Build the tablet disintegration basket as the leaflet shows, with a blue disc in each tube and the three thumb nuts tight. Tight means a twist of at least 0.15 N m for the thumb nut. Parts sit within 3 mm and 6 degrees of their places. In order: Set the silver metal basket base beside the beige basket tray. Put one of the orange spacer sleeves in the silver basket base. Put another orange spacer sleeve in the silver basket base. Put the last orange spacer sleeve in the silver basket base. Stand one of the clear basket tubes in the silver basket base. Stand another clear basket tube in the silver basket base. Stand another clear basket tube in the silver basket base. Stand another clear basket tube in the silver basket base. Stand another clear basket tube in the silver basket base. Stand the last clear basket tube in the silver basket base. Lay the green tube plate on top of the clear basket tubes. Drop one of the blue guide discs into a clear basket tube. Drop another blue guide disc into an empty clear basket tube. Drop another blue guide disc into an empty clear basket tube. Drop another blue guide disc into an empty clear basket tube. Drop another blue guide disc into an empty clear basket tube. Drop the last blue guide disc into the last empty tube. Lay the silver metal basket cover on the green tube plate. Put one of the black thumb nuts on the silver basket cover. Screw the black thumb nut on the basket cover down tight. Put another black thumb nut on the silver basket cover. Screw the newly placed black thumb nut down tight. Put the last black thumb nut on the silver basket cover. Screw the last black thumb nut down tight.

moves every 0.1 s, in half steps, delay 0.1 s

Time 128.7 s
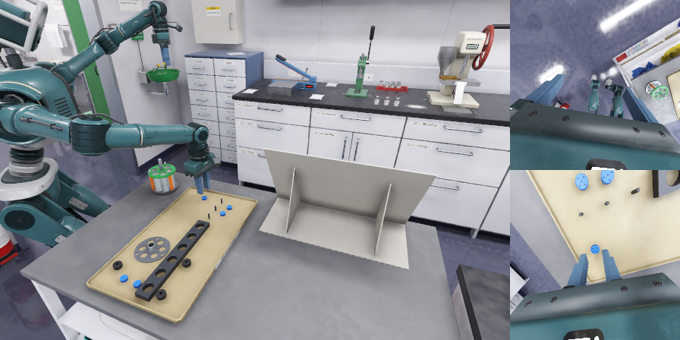C529 R455634461500600500451500413027e402560411 L401546598500600499536499407110e334524606

hold
R499510498
R499520498
R500528500
R501530502
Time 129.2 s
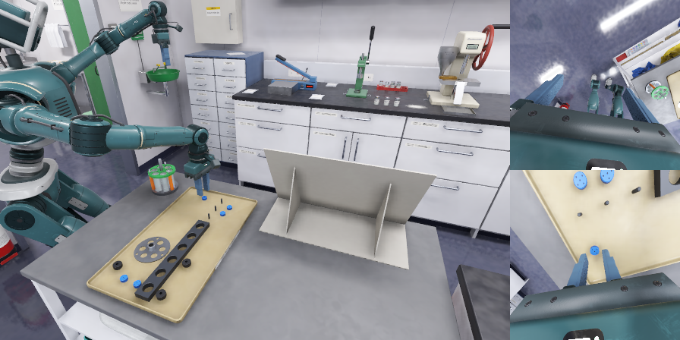C529 R455636461500600500451500413027e402561411 L401546598500600499536499407110e334524606

R498528501
R498520501
R500510500
hold
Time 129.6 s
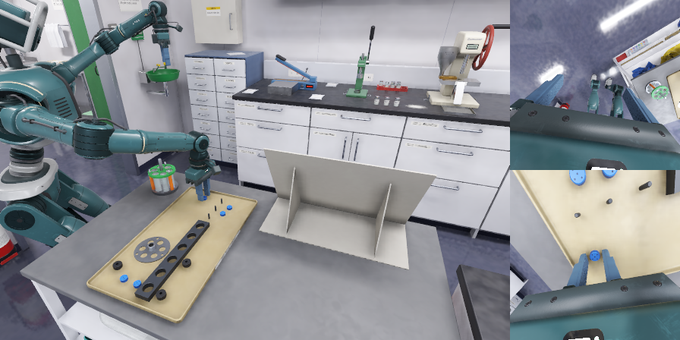C529 R455642461500600500451500413027e402564412 L401546598500600499536499407110e334524606

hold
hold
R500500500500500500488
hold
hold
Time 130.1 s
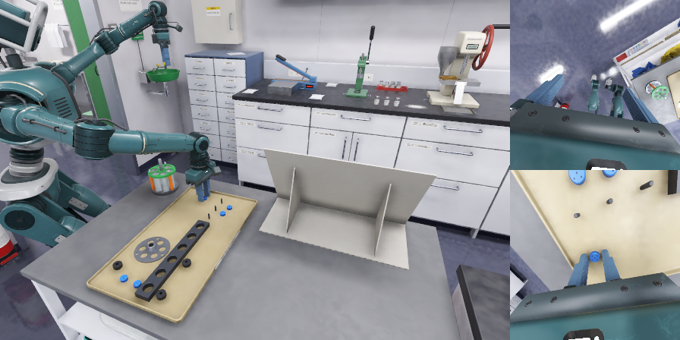C529 R455642461500600500451500413021e402564413 L401546598500600499536499407110e334524606

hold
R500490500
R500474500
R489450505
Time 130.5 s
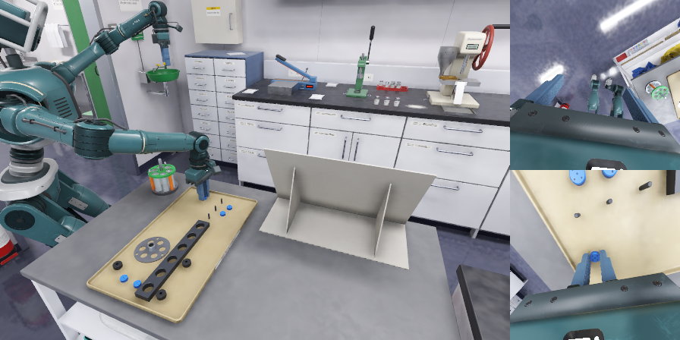C529 R455640461500600500451500413018e402563412 L401546598500600499536499407110e334524606

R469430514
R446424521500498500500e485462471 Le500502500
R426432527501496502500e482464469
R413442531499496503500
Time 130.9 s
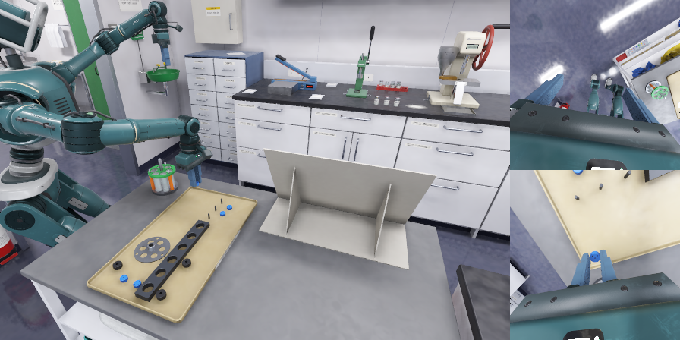C529 R446627464501600500452501412019e400558408 L400546598500600499536499407110e334524606

R405450535499496503500
R403458538500496500500
R405466537500496500500
R419482530
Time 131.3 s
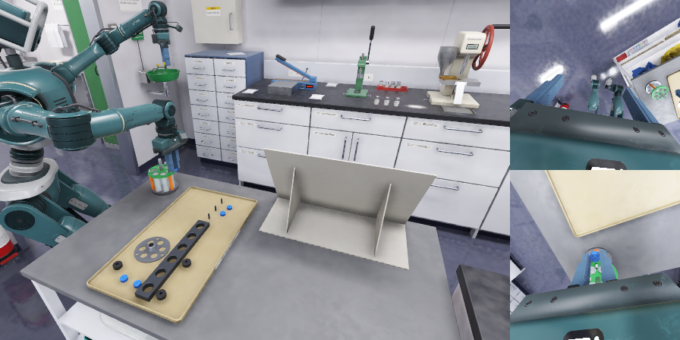C529 R424616473501600500455500411018e396552403 L400546598500600499536499407110e334524606

R446502518
R472512512
hold
R498502501
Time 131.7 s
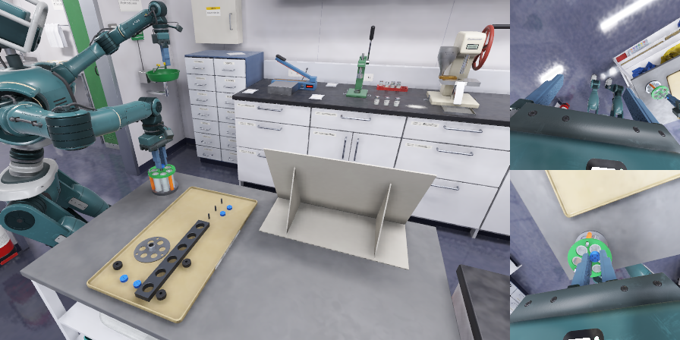C529 R416616475501600500455500411018e397553403 L401546598500600499536499407110e334524606

hold
hold
R500512500
R498522501
R497528499
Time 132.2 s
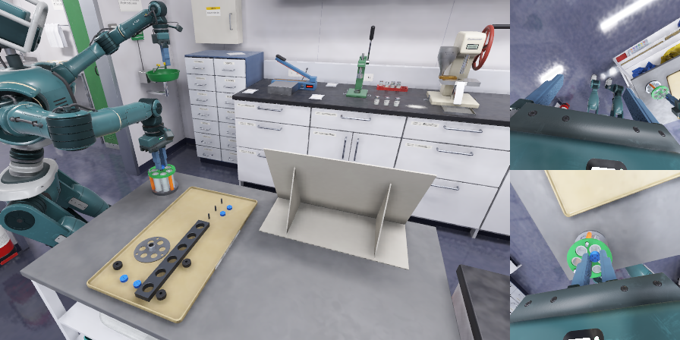C529 R416618475501600500455500411018e397553403 L400546598500600499536499407110e334524606

R499528498
R500522500
R500516500
R500508500
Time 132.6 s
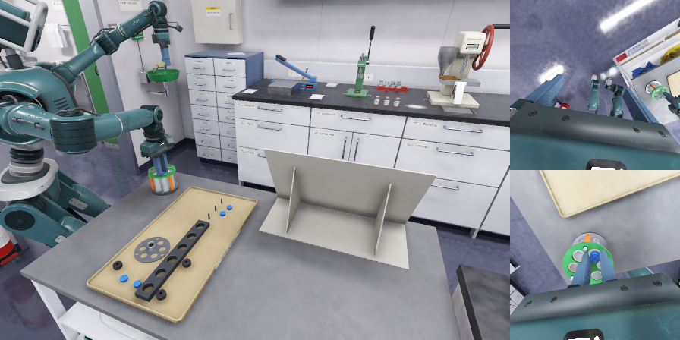C529 R416623475500600500455500411018e397555403 L401546598500600499536499407110e334524606

hold
hold
R500502500500498500504
hold
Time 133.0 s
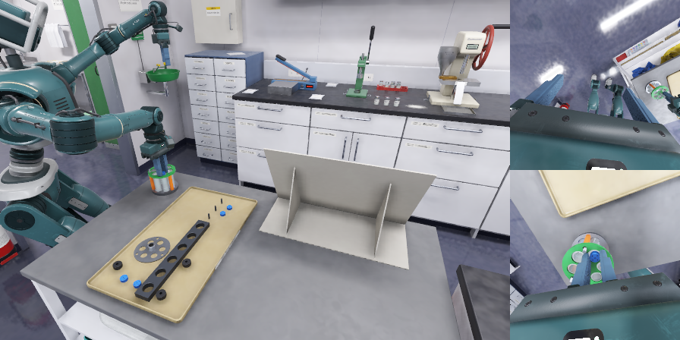C529 R416624475500600500456500410022e397556403 L400546598500600499536499407110e334524606

R500502500500500500497
hold
hold
hold
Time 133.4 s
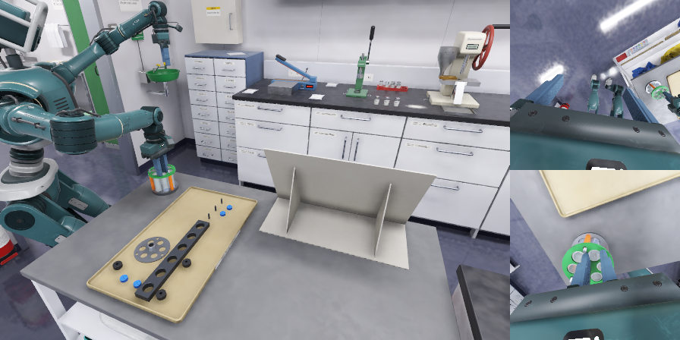C529 R416624475500600500456500410019e397556403 L400546598500600499536499407110e334524606

hold
R500484500500500500508
R505466497500502500500e498480501
R526452489500508500500
R551454476500516500500
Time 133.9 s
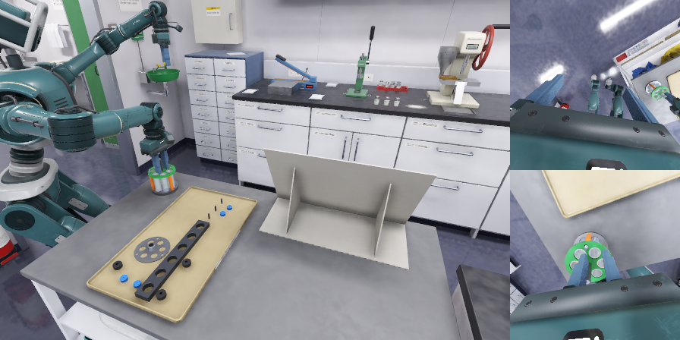C529 R418618474500600500454500411027e397553403 L400546598500600499536499407110e334524606

R574468465500524500500
R587486460500532500500
R587496460500536500500
R581502461500538500500
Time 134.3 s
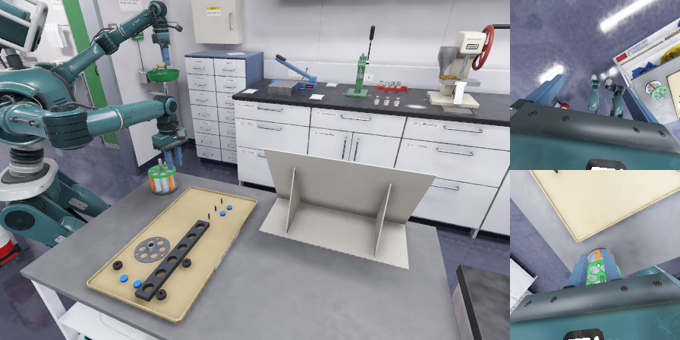C529 R433613467500600500438500422027e396552402 L401546598500600499536499407110e334524606

R576504464500538500500
R574506465499538498500
R572508465499538498500
R571512468499538498500
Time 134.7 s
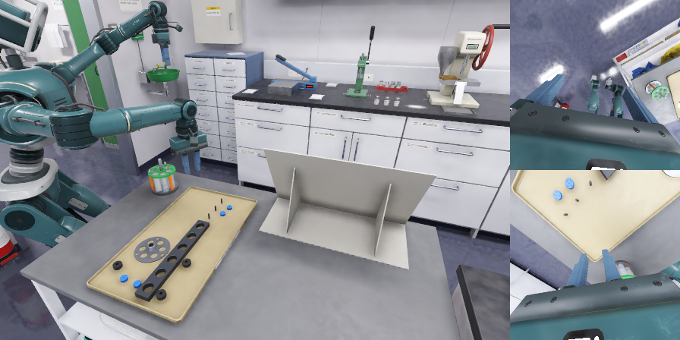C529 R452614459500600500416500445027e398553406 L401546598500600499536499407110e334524606

R572516465499538498500
R572518465500538500500
R574526465500538500500
R575536466499536498500
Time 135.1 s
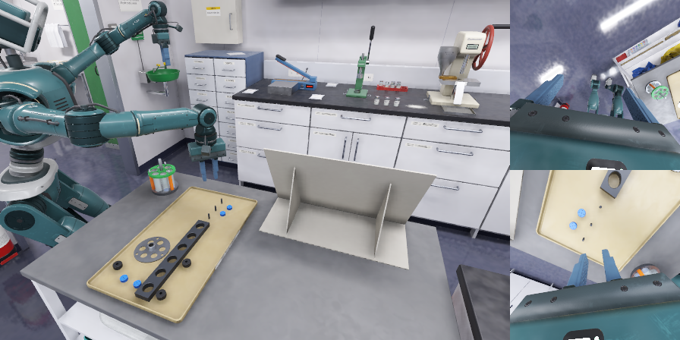C529 R465618452499600500405499467027e401555411 L401546598500600499536499407110e334524606

R568556470499534498500
R553570475499530498500
R529564485499520498500
R512548496499510498500
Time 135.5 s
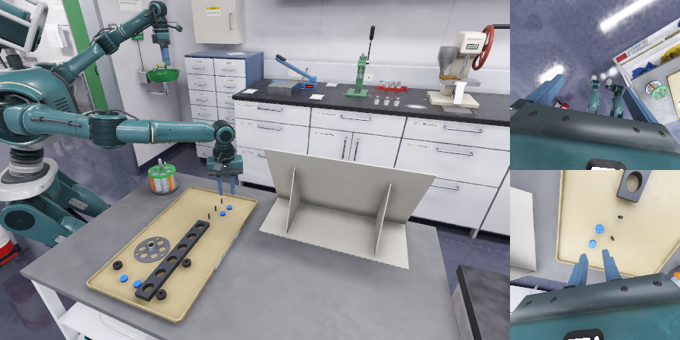C529 R478630446499600500400499491027e406562424 L401546598500600499536499407110e334524606

R503526501
hold
hold
hold
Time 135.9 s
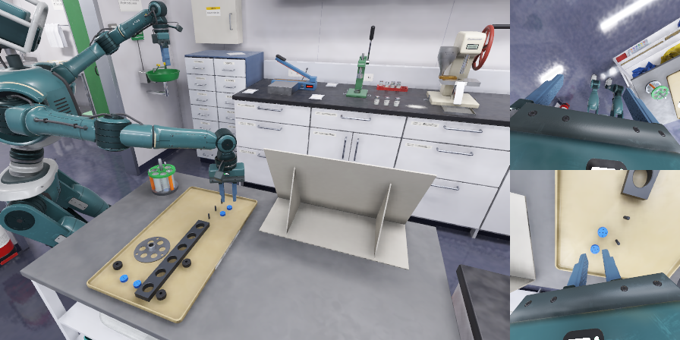C529 R478634446500600500400500493027e407565427 L401546598500600499536499407110e334524606

R500508500
R500520500
R500528500
R500530500
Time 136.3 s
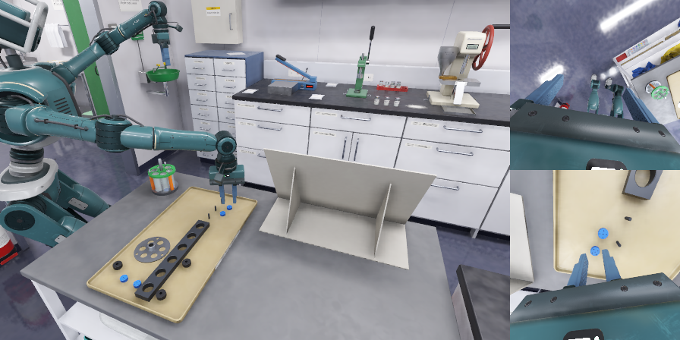C529 R478638446500600500400500493027e407567428 L401546598500600499536499407110e334524606

R498528501
R500520500
R500512500
hold
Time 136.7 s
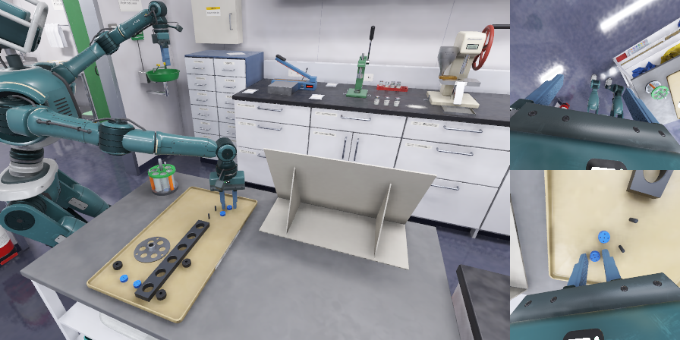C529 R478642446500600500400500493027e407569430 L401546598500600499536499407110e334524606

hold
hold
R500498500500500500488
hold
hold
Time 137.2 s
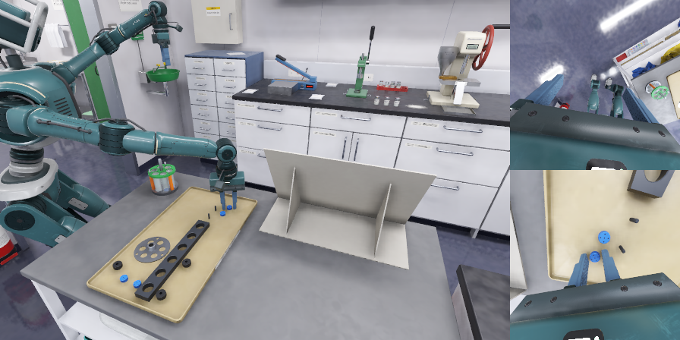C529 R478642447500600500400500493019e407570430 L401546598500600499536499407110e334524606

hold
R500492500
R500476500
R493454499500502500500
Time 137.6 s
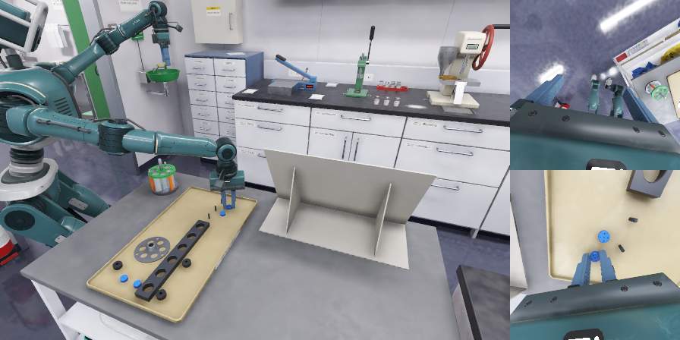C529 R478640446500600500400500493018e407568429 L401546598500600499536499407110e334524606

R479432497500508500500e490450445
R458426492500514500500
R432436490501522502500
R411452489501526502500
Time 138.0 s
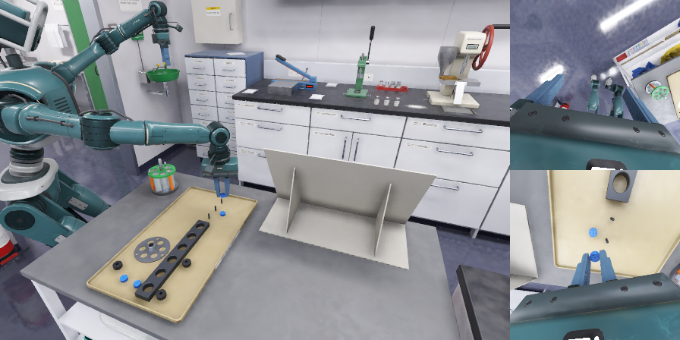C529 R472627445501600500400501501018e405560418 L400546598500600499536499407110e334524606

R402460494501530502500
R399466500501534502500
R401470508501538502500
R403476516501538502500
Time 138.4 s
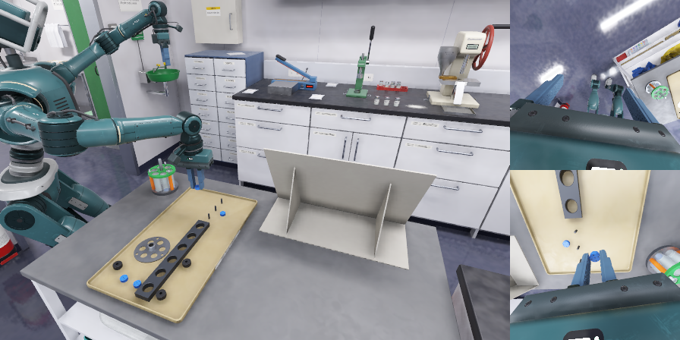C529 R449618445501600500404501527018e391554396 L400546598500600499536499407110e334524606

R408478527501538502500
R411482537499538503500
R416484547499536503500
R420486559501536502500e502488504
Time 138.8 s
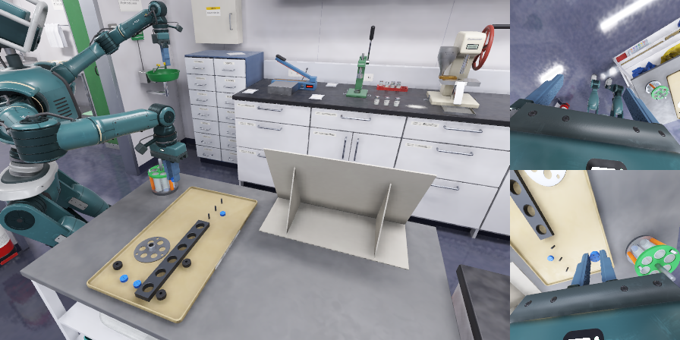C529 R432614450501600500413501550018e386554390 L400546598500600499536499407110e334524606

R425488569501538502500
R430490578500536500500
R435494585500534500500
R442498588501532502500
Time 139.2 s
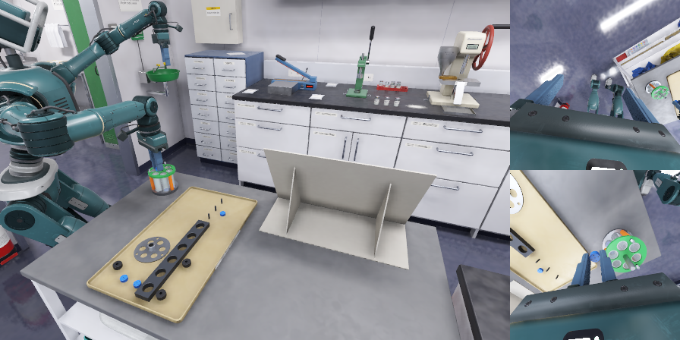C529 R416612465501600499429501571018e389552393 L401546598500600499536499407110e334524606

R451504588501528502500
R462514571501520502500e539490563
R478524540500512500500
R491526513500506500500
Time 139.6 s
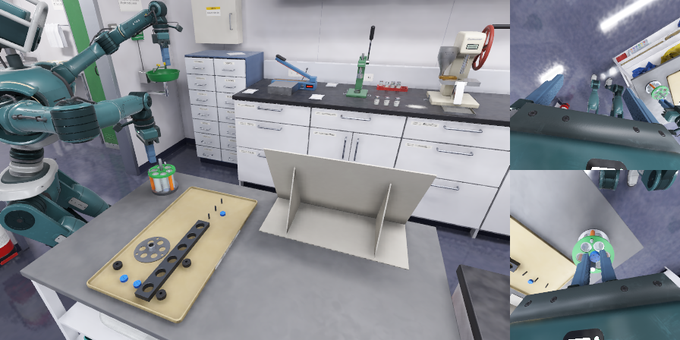C529 R406615482500600499443501582018e399550408 L401546598500600499536499407110e334524606

R498516501
hold
hold
hold
R500510500
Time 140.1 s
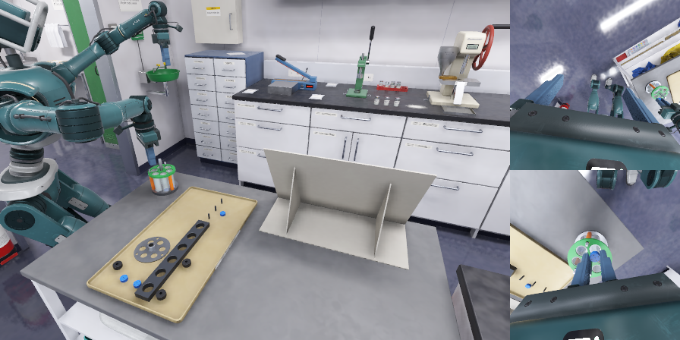C529 R406617482500600499444501583018e400551408 L401546598500600499536499407110e334524606

R500522500
R500528500
R500526500
R501522502
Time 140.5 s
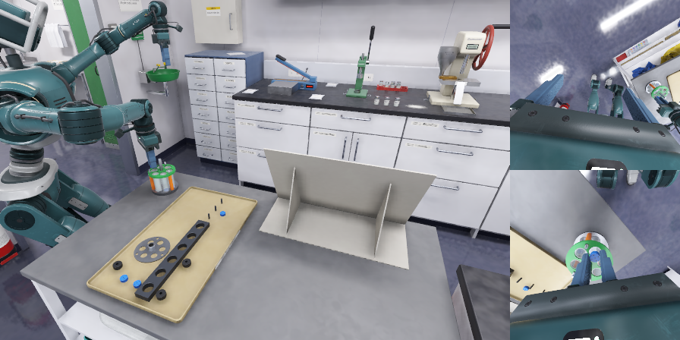C529 R406620482500600499444501583018e400552409 L401546598500600499536499407110e334524606

R500516500
R500508500
hold
hold
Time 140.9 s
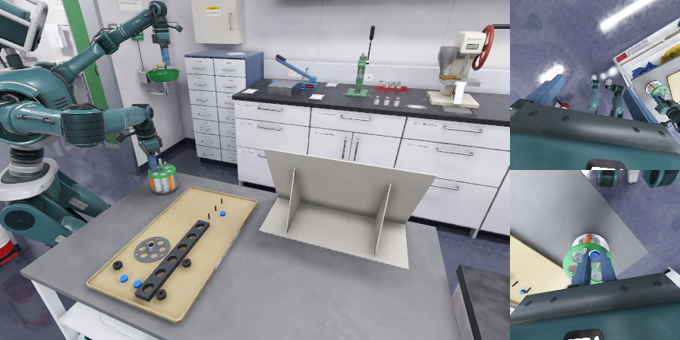C529 R406624482500600499444501583018e400554409 L401546598500600499536499407110e334524606

R500500500500502500515
hold
hold
R500502500500500500490
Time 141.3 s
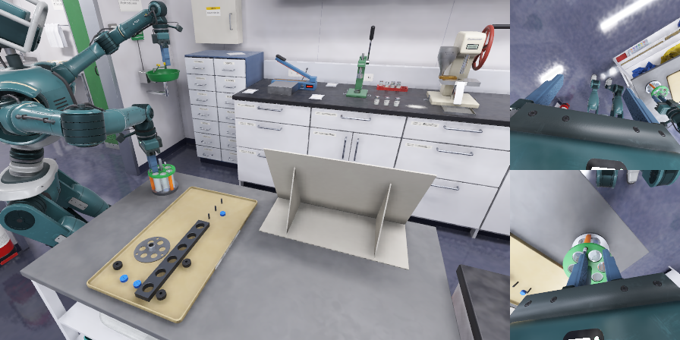C529 R406624482500600499445501583033e400554409 L401546598500600499536499407110e334524606

hold
hold
hold
hold
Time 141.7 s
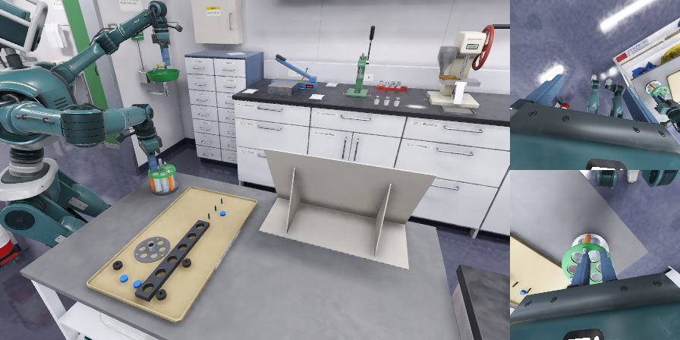C529 R406624483500600500445500583019e400554409 L400546598500600499536499407110e334524606

hold
R501484497500500500508
R504466494
R515454477
R530454453
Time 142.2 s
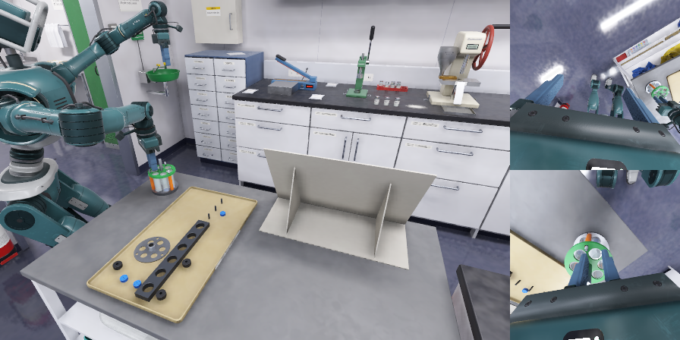C529 R406619481500600500445500583027e399552406 L401546598500600499536499407110e334524606

R549468428500504500500
R560484415
R568496414500506500500
R573500418500506500500e467502463
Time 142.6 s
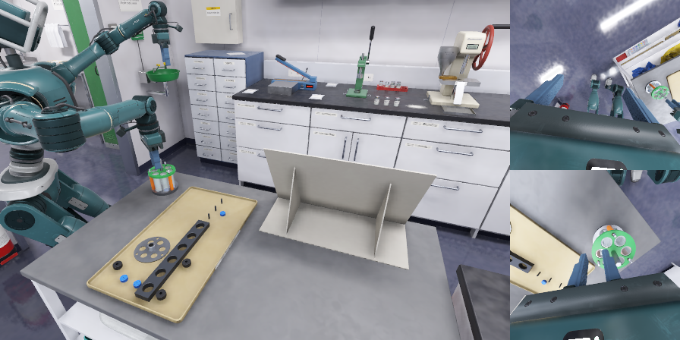C529 R416613468500600500446500584027e392552397 L401546598500600499536499407110e334524606

R580504423500506500500e480500479
R585504430499506498500
R590510438497506499500
R596514446497506499500
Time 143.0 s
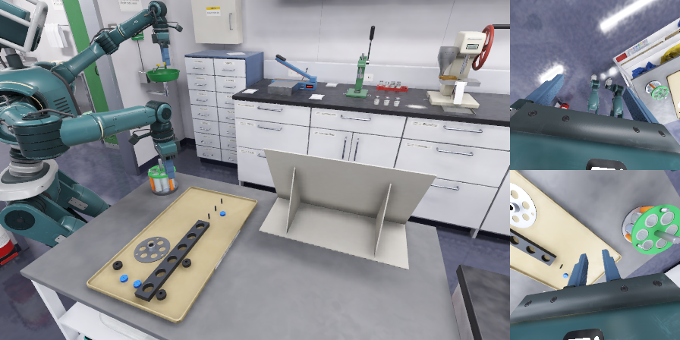C529 R435614450500600500451500587027e388553392 L401546598500600499536499407110e334524606

R599518456500506500500
R603520463500506500500
R603528472499506498500
R600536480499506498500
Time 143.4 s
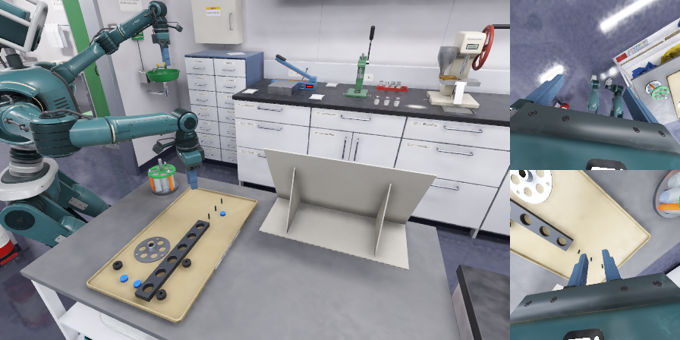C529 R453617442499600500454499589027e393554398 L400546598500600499536499407110e334524606

R586554488499504498500
R568566492498504496500
R538562496
R514548502
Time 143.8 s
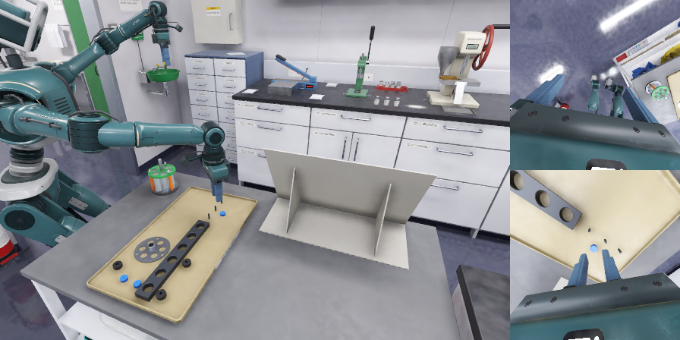C529 R473629438499600500458500591027e403561415 L401546598500600499536499407110e334524606

R502526504
R499510503
hold
hold
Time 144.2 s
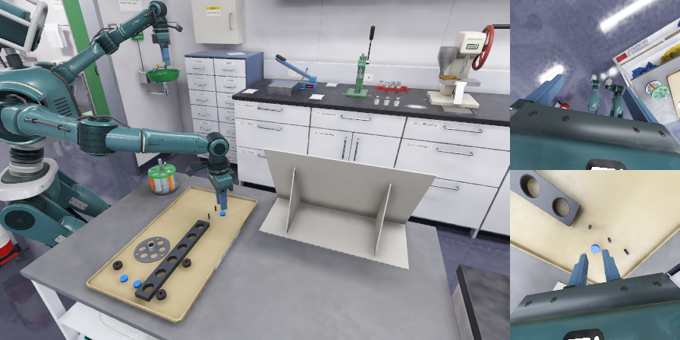C529 R473634438500600500458500591027e403563415 L401546598500600499536499407110e334524606

R501510502
R501520502503500501500
R499528503
R500530500
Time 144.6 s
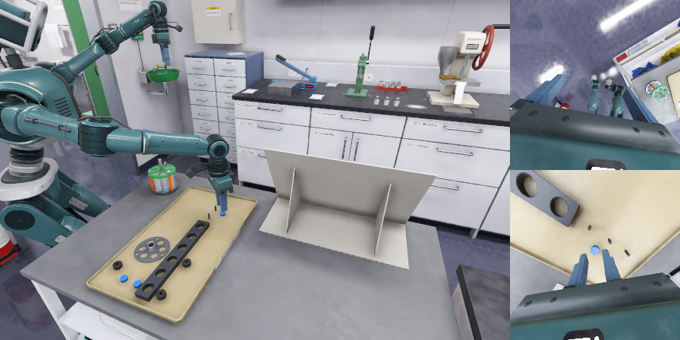C529 R473637438500600501458499591027e404565416 L401546598500600499536499407110e334524606

R500526500
R500520500
R499512503
hold
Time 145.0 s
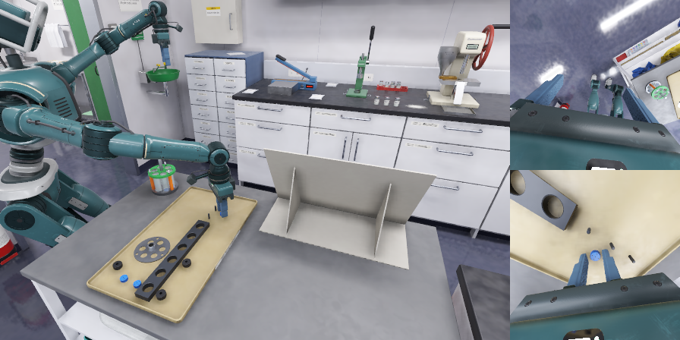C529 R473642438500600501458499591027e404567417 L401546598500600499536499407110e334524606

R500500500
hold
R499500498500500500489
hold
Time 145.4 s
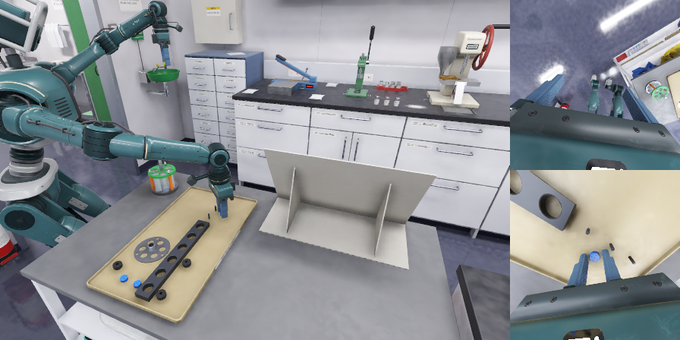C529 R473642438500600501458499591022e404567417 L401546598500600499536499407110e334524606

hold
hold
R501498502
R501484502500500500497
R500464500
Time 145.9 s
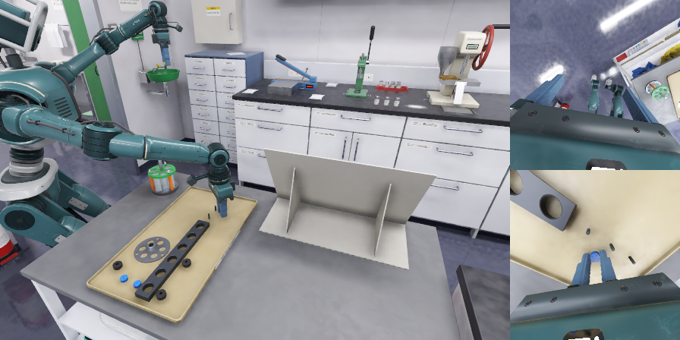C529 R473641439500600501458499591018e404566417 L401546598500600499536499407110e334524606

R500438500e497462486
R496416502500502500500
R485406510
R467408519498504501500
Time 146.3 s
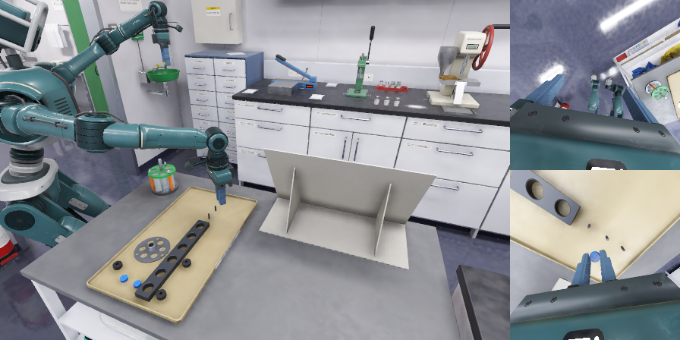C529 R473627439500600501459499591018e403560414 L401546598500600499536499407110e334524606

R448420531498504501500
R433434541500504500500
R423448546501504502500
R417458549501504502500
